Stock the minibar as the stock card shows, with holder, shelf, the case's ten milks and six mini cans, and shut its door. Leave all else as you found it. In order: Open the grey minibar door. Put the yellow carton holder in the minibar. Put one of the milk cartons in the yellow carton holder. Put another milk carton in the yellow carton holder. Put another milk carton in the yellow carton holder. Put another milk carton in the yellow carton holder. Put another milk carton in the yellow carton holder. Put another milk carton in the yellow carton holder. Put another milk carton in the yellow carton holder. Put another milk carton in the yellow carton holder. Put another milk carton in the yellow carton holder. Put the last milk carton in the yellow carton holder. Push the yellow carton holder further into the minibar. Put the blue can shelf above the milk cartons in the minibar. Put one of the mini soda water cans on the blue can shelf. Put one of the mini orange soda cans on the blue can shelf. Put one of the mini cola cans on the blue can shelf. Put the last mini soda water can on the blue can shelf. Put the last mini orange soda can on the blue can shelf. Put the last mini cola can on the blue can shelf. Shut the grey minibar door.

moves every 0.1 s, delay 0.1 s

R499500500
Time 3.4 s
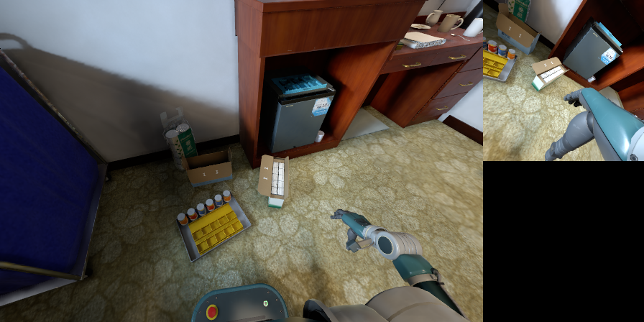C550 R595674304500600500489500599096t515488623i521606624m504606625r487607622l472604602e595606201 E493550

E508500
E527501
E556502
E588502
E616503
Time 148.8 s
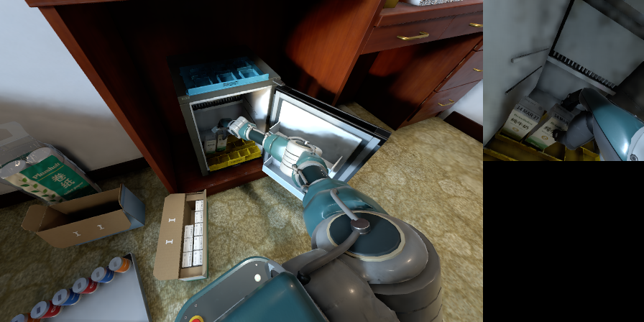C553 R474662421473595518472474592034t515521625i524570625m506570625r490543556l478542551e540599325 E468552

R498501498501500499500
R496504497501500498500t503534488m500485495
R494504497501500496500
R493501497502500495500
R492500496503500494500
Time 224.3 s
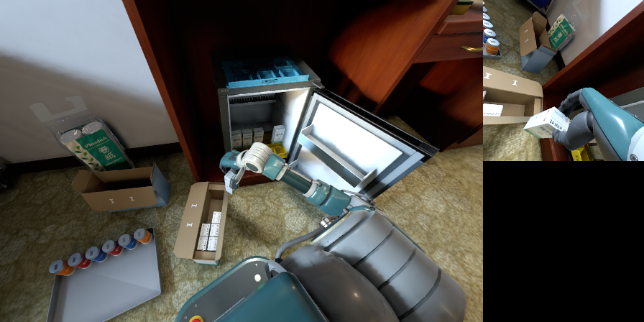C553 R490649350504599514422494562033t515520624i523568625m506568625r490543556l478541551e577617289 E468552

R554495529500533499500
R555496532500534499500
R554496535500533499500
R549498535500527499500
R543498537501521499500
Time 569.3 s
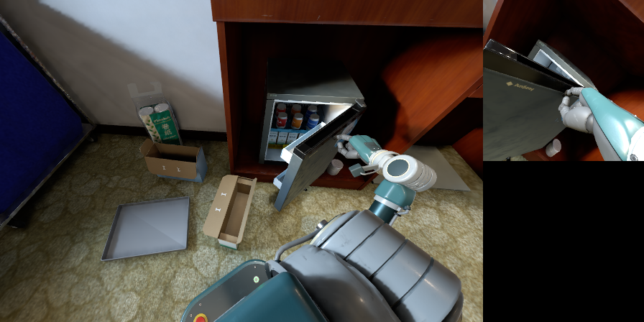C552 R586620348498591541496459591000t533578594i528610621m505540564r490538559l478538555e556636255 E468552

R473506534503505500500
R477506533502505500500
R482504531502504500500
R486503529502503500500i501500500
R489502527502503500500
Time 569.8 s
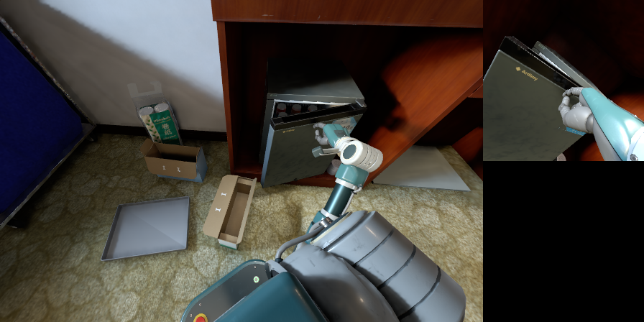C553 R574623367502590544504456590000t533578594i529610621m505540564r490538559l478538555e543638265 E468552

R490501527501503500500
R491500526501503499500e497497516
R493499523502503499500i500501500e504497510
R496499513i499501500e505498504
hold
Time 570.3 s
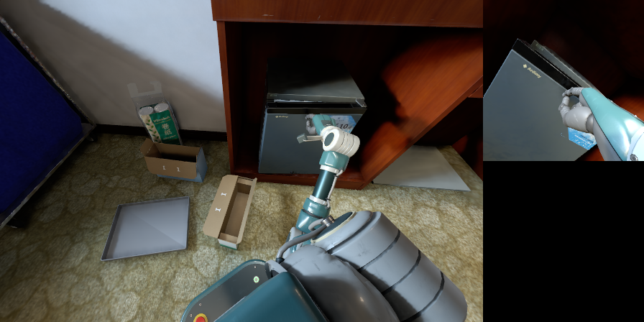C553 R570623381505589546508454588000t533578594i530610621m505540564r490538559l478538555e541637274 E468552

Ri499499500
Ri500499500
hold
hold
R500499503500501500500e504499502
R499499508e508498503
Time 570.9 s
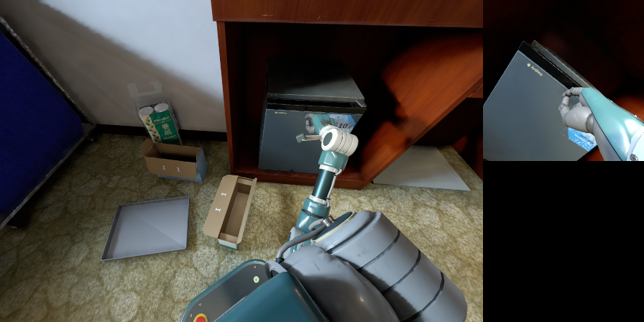C553 R569623381505589546509454588000t533578594i529610621m505540564r490538559l478538555e541637274 E468552

R499500510500501500500e509497504
R499500509501501500500e508498504
R500499509501501500500e504498505
R500499509
R500501507500501500500
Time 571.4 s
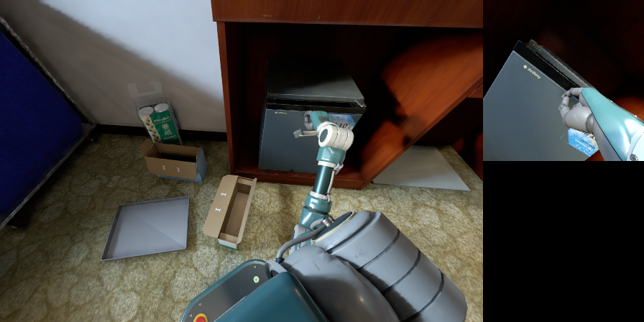C552 R569623386506588547510453587000t533578594i529603623m505540564r490538559l478538555e544636276 E468552

hold
hold
Ri500512497
R499503500i500513496
R495504485i500515496
R488506471497501500500i500515495e509506470
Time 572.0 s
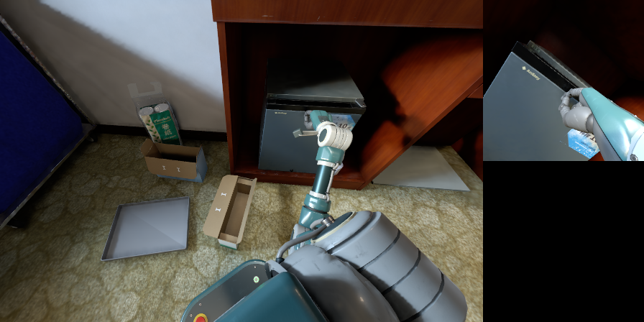C552 R569623387506587548511451587000t533578594i528601624m505540564r490538559l478538555e544636276 E468552

R477515471493500496500i501507497e520503467
R467527480488498492500i501498500e513501480
R460538489484498490500i501495502e506500493
R456544493482498490500e496500503
R455545494481498489500e491500510
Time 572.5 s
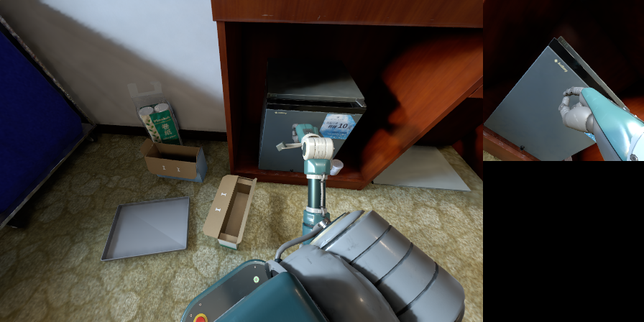C552 R555635375514593533506466594000t533578594i529612620m505540564r490538559l478538555e548637264 E468552

R453545494481498489500e494499515
R454545494482498488500e488499517
R455545495482497488500e480499520
R454546495482497489500e483496525
R454546494482498489500e479494527
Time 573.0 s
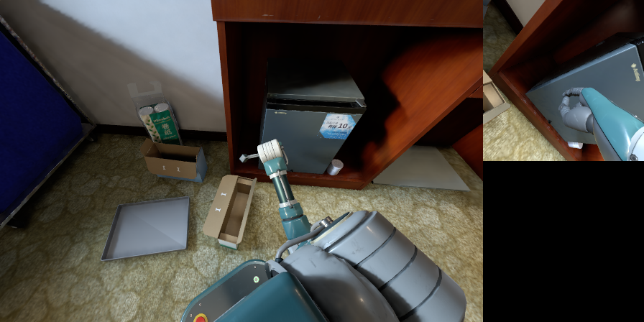C553 R532660371534594501498500600000t533578594i529610621m505540564r490538559l478538555e542637272 E468552

R454546494482498489500e476492531
R457543495483498490500e473490531
R475526497490499494500
R491508498497499499500
hold
